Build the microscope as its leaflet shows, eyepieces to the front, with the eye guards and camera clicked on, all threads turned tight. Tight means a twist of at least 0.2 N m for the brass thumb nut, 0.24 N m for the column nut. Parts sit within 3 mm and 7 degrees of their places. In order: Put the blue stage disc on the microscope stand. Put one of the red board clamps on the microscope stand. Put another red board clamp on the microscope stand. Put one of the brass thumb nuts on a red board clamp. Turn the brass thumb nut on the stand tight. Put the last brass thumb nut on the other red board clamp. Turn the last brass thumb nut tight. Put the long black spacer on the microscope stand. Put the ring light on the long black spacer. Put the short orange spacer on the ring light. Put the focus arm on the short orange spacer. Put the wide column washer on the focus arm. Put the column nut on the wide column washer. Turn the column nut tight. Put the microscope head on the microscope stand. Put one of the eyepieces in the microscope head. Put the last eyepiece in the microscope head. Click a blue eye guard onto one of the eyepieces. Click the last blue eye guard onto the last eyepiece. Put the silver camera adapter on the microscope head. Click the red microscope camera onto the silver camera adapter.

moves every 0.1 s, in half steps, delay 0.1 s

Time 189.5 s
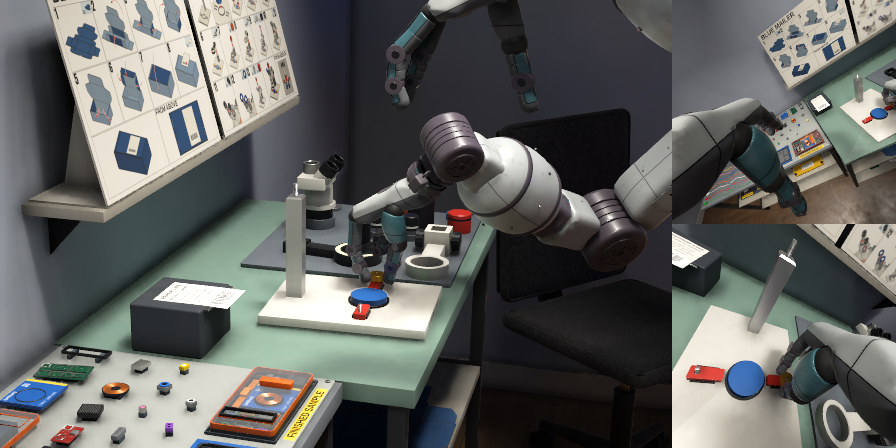C517 R517652682500600499418501557003t513542654i530575654m509555593e621647731 L538557567500600500598500479119t522514652i530370654m506370654e632552484

Rt510508498i495497499
hold
Rt500496500i497506501
Rt498493500i498509501
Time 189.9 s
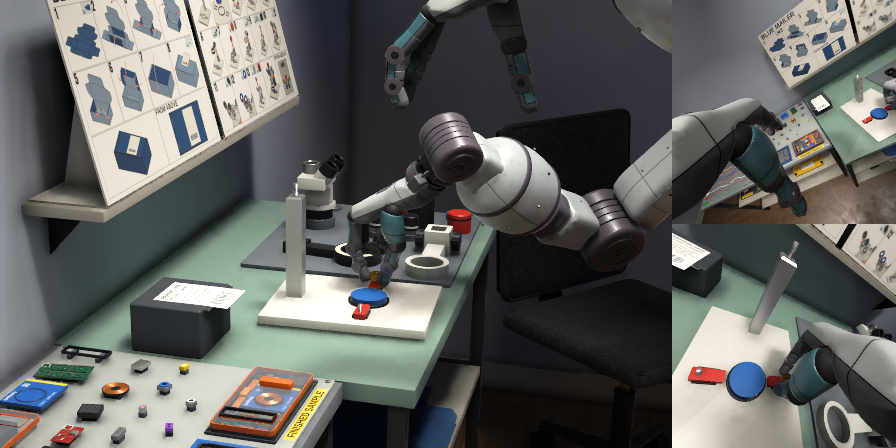C517 R516651682500600499417500556002t524543653i525577654m509555593e621647731 L537557567500600500598499479119t522514652i530370654m506370654e632552484

Rt496493500i500507500
Rt491498500i507502500
Rt486503500i513496500
Rt485508500i515493500
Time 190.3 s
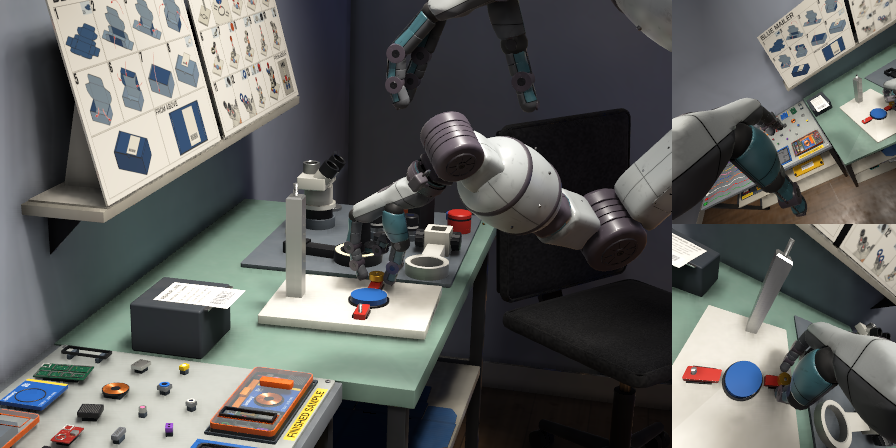C517 R517651683500600499418500557013t516537654i528585655m509555593e621647731 L538557567500600500598500478119t522514652i530370654m506370654e631552484

Rt490509500i510492500
Rt498509499i503492499
Rt505510499i497491498
Rt508511499i495491498
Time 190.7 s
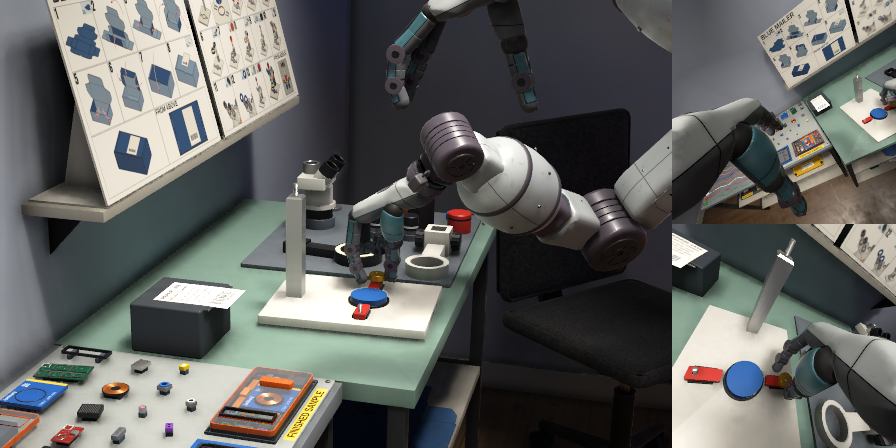C517 R517651683500600499418501557000t504544654i540574654m509555593e621647731 L538557567500600500598500478119t522514652i530370654m506370654e632552484

Rt509508500i496495499
Ri497499500
Rt509506499i496500499
Rt510506498i495500499
Rt512506498i494500499
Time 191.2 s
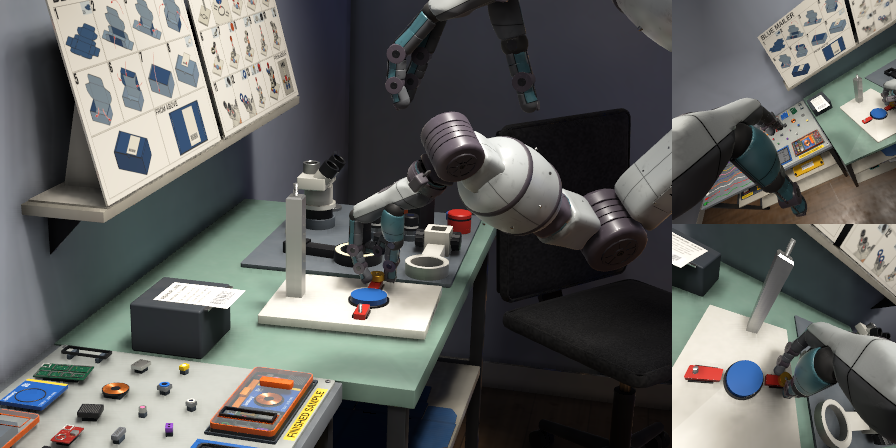C517 R517651683500600499418501557000t507544654i535572654m509555593e621647731 L538557567500600500598500478119t522514652i530370654m506370654e632552484

Rt511506498i494499499
Rt511507498i494499499
Rt510508498i494497499
Rt507507498
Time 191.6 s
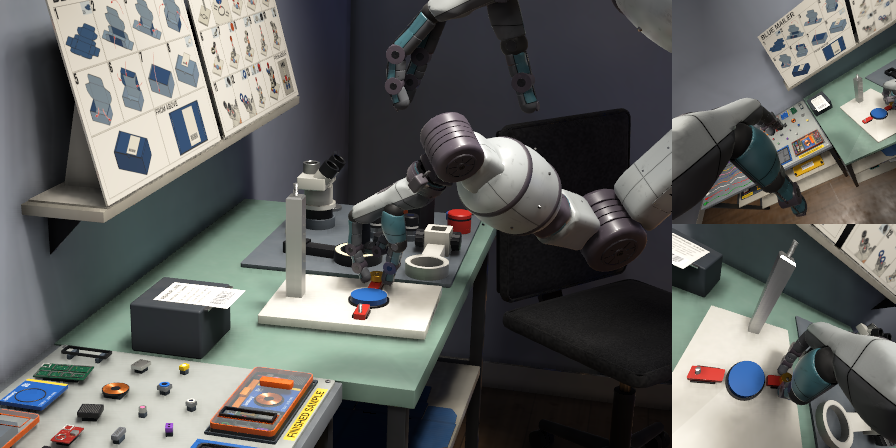C517 R517651682500600499418501557003t518542654i528576654m509555593e621647731 L537557567500600500598500479119t522514652i530370654m506370654e632552484

Rt502497500i497505501
Rt500494499i498507500
Rt498494500i499507500
Rt494497500i505503500
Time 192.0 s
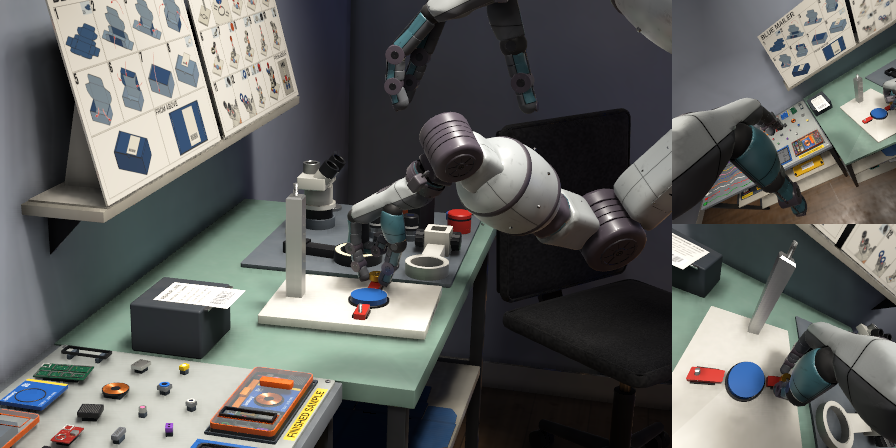C517 R517651683500600499418500557008t523540654i524582655m509555593e621647731 L537557567500600500598500478119t522514652i530370654m506370654e631552484

Rt488501500i511499500
Rt484506500i515494500
Rt486509500i512492500
Rt494509500i505492500
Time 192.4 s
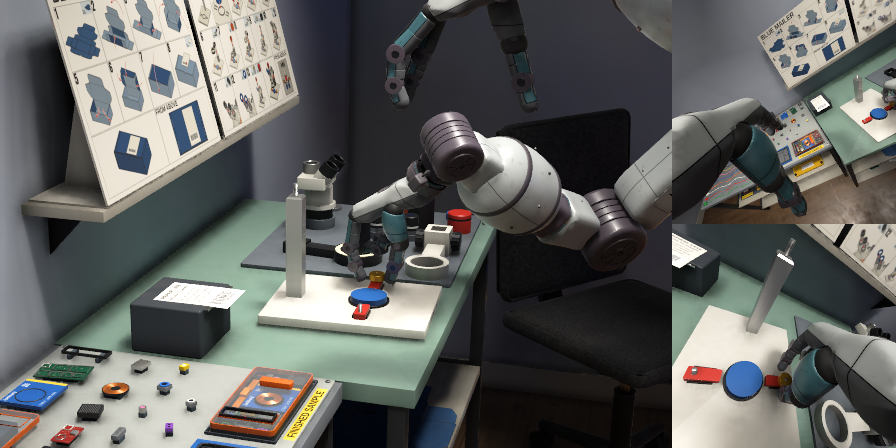C517 R517651683500600499418500557009t510539654i535582655m509555593e621647731 L537557567500600500598500478119t522514652i530370654m506370654e632552484

Rt503510499i499492499
Rt508511499i495491498
Rt509508500
Ri497497499
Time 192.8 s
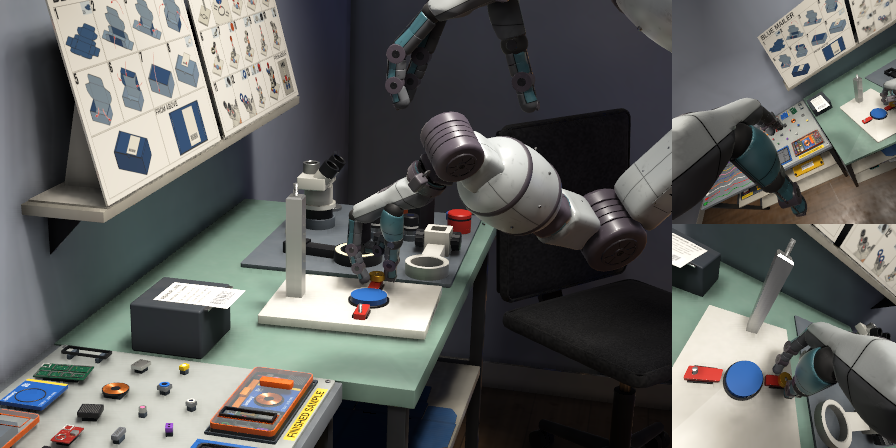C517 R517651683500600499418501557000t505546654i538571654m509555593e621647731 L538557567500600500598500478119t522514652i530370654m506370654e632552484

Rt509506499i497499499
Rt510506499i496499499
Rt512505498i495500499
Rt513506498i494499499
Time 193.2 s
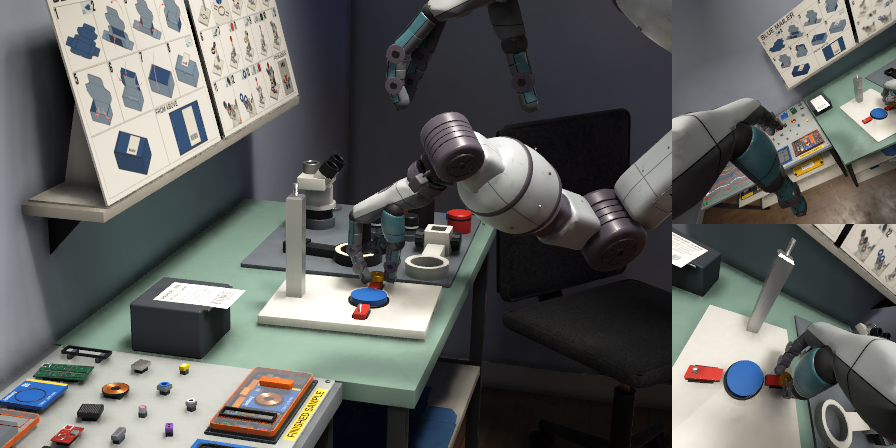C517 R517652683500600499418501557000t508543654i534573654m509555593e621647731 L538557567500600500598500478119t522514652i530370654m506370654e632552484

Rt511507498i493499499
Rt511507498i494498499
Ri495497499
Rt502498500i496504501
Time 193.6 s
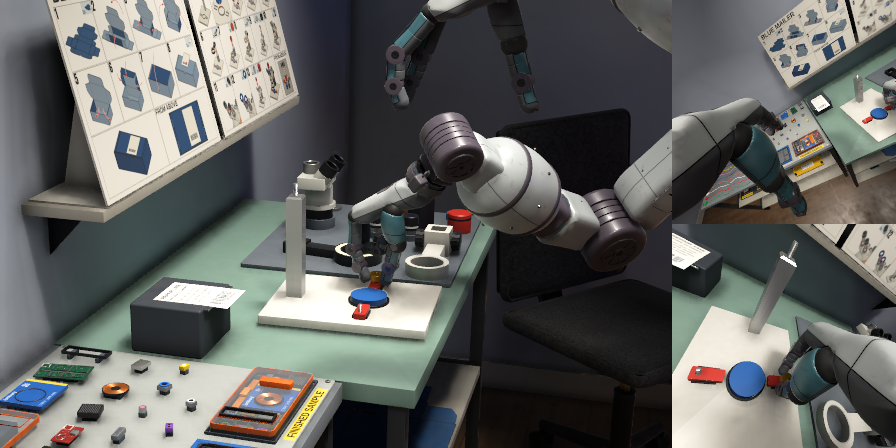C517 R517651682500600499418501557003t521543654i526577654m509555593e621647731 L537557567500600500598500479119t522514652i530370654m506370654e632552484

Rt500495500i497507501
Rt500494500i499507500
Rt497496500i503504500
Rt491500500i509501500
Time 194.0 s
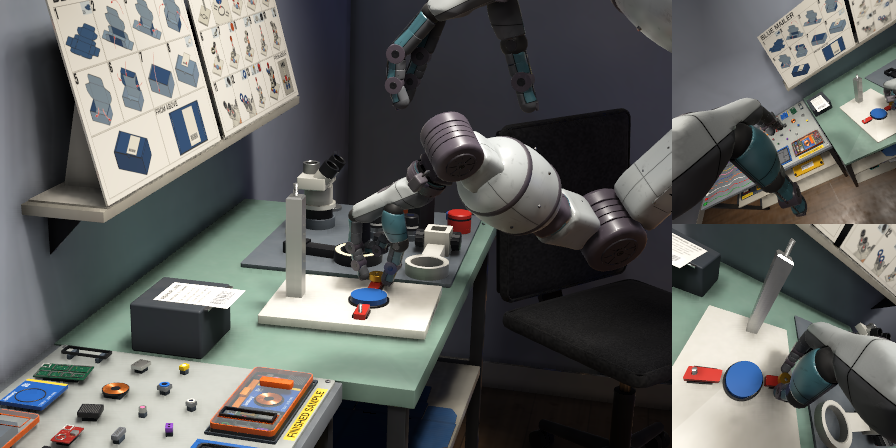C517 R517651683500600499418500557010t522538654i523583655m509555593e621647731 L538557567500600500598500478119t522514652i530370654m506370654e631552484

Rt485505500i513496500
Rt485509500i514492500
Rt491509499i508492499
Rt499509499i501492499
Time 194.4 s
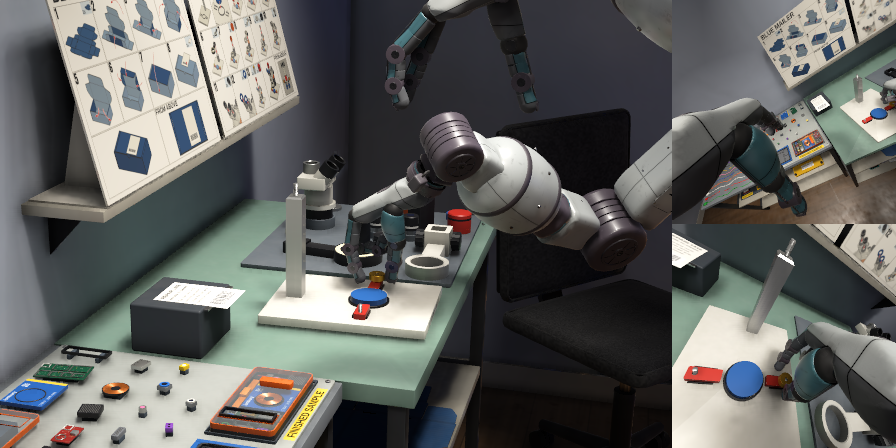C517 R517651683500600499418500557005t505542654i540579655m509555593e621647731 L537557567500600500598500478119t522514652i530370654m506370654e632552484

Rt506510499i496491498
Rt508510499i495491498
Rt509507500i496496499
Rt509506500i497499500
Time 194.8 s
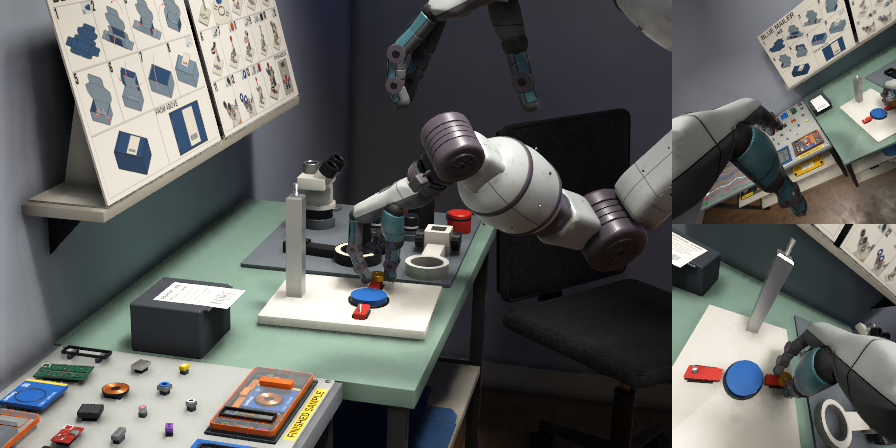C517 R517651683500600499418501557000t505546654i536571654m509555593e621647731 L538557567500600500598500478119t522514652i530370654m506370654e632552484

Rt510506499i497499499
Rt511506499i495500499
Rt512506498i494500499
Rt512506498i494499499
Rt511507498i494498499
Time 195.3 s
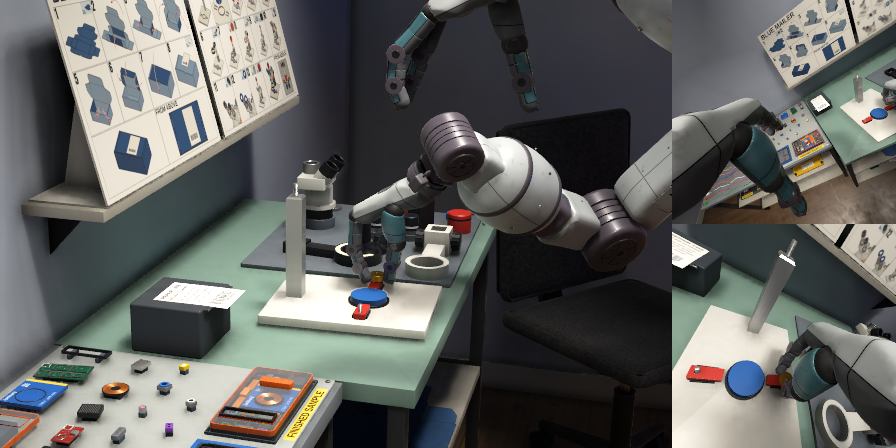C517 R517651682500600499418501557001t511543654i532574654m509555593e621647731 L538557567500600500598500479119t522514652i530370654m506370654e632552484

Rt510508498i494497499
Rt506507498
Rt501497499i497505500
Rt499494499i498508500
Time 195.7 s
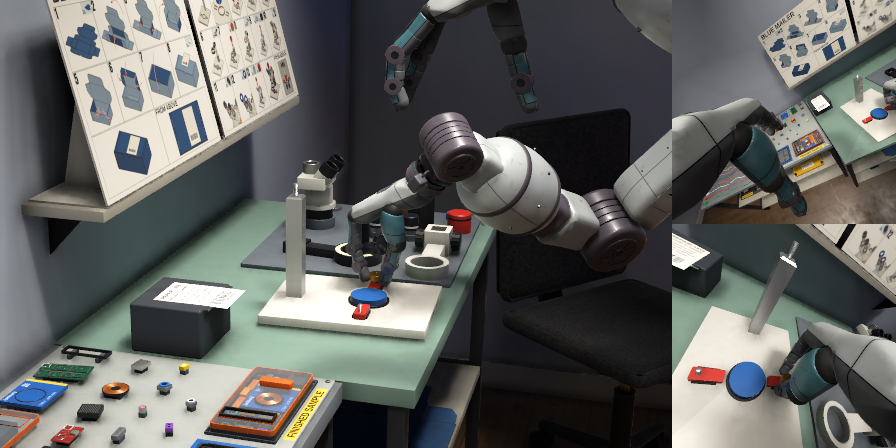C517 R516651682500600499417500556003t522543654i525577654m509555593e621647731 L537557567500600500598500479119t522514652i530370654m506370654e632552484

Rt498494500i500507500
Rt493497500i506503500
Rt487502500i512498500
Rt484507500i515493500
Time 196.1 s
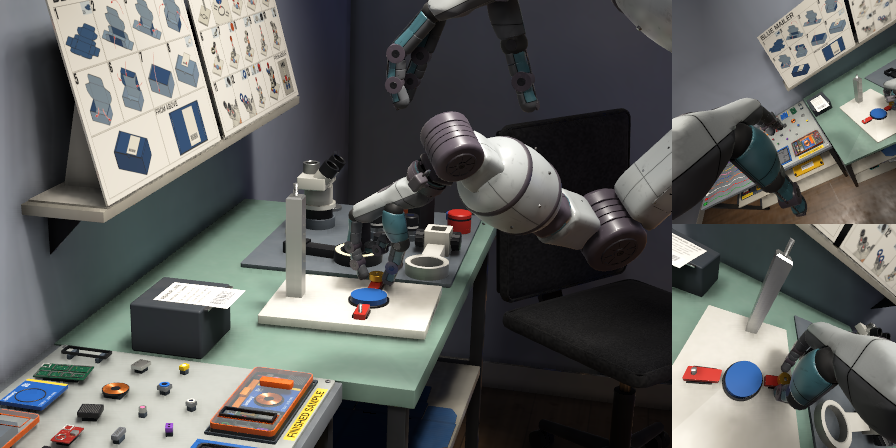C517 R517651683500600499418500557013t520537653i525585654m509555593e621647731 L538557567500600500598500478119t522514652i530370654m506370654e631552484

Rt488509500i511491500
Rt496509500i504492500
Rt504510499i498492499
Rt508511499i495491498
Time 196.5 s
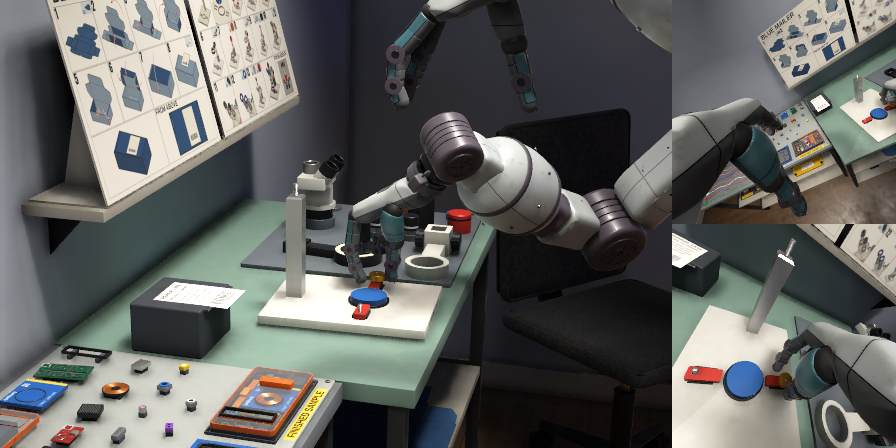C517 R517651683500600499418501557001t503544654i540576655m509555593e621647731 L538557567500600500598500478119t522514652i530370654m506370654e632552484

Rt509508500i496495499
Ri497498500
Rt509506499i497499499
Rt511506499i496499499
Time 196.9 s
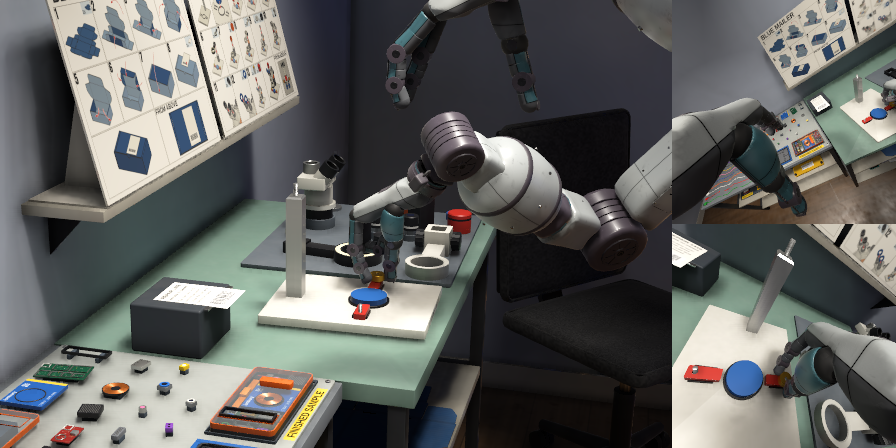C517 R517651683500600499418501557000t506545654i536571654m509555593e621647731 L538557567500600500598500478119t522514652i530370654m506370654e632552484

Rt512505498i494500498
Rt513506498i494499499
Rt511507498i493499499
Rt510507498i494498499
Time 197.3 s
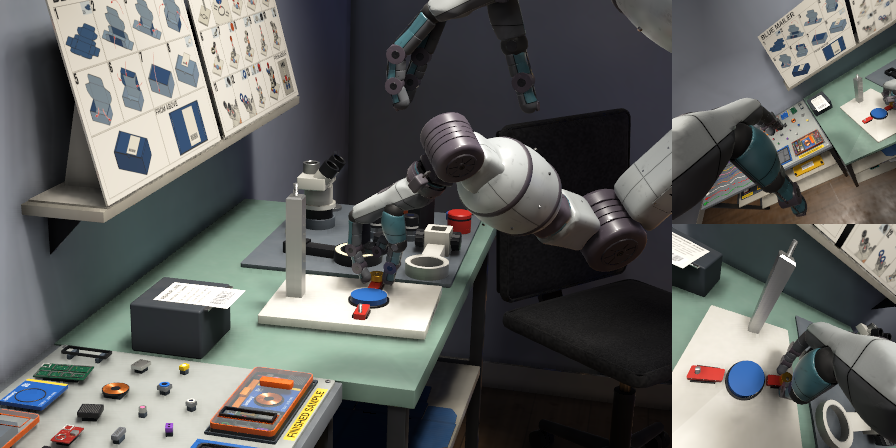C517 R517652682500600499418501557003t515542654i530575654m509555593e621647731 L538557567500600500598500479119t522514652i530370654m506370654e632552484

Rt507507498i495497499
Rt502498500i497504501
Rt500495500i498507501
Rt499494499i499507500
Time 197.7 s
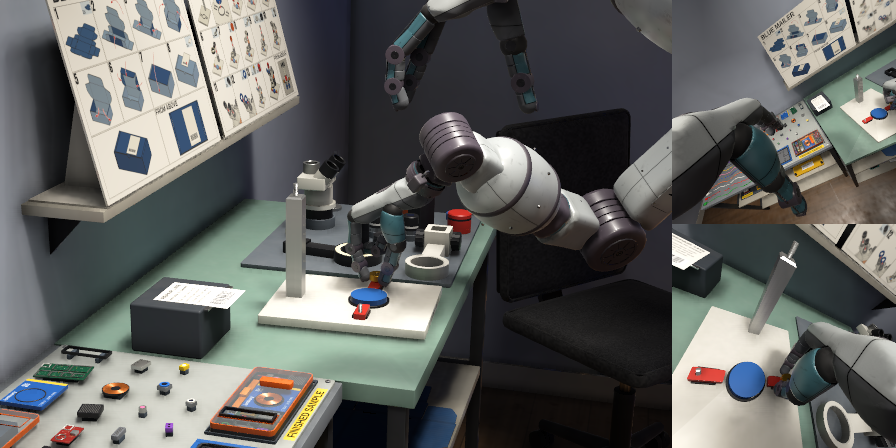C517 R517651682500600499418500557006t523541654i524580655m509555593e621647731 L537557567500600500598500478119t522514652i530370654m506370654e632552484

Rt495496500i503504500
Rt489500500i510500500
Rt484506500i514495500
Rt485509500i513492500
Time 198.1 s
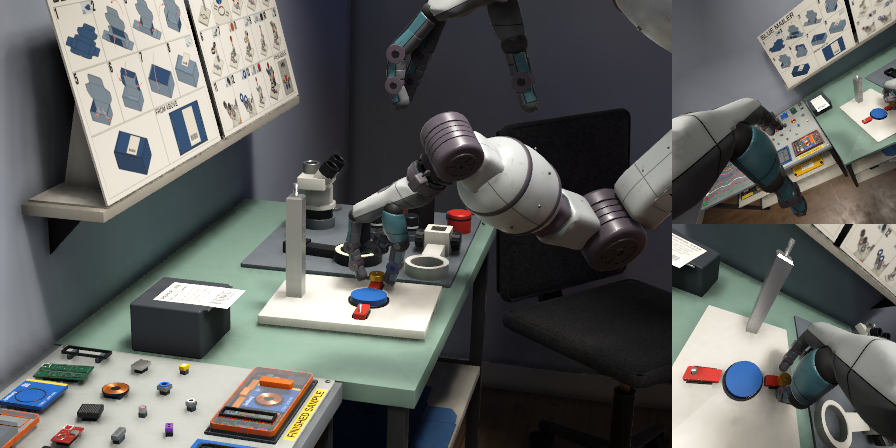C517 R517651683500600499418500557013t517536654i528585655m509555593e621647731 L538557567500600500598500478119t522514652i530370654m506370654e631552484

Rt493509499i507492499
Rt502509500i500492499
Rt507510499i495491498
Rt508510499i495492498
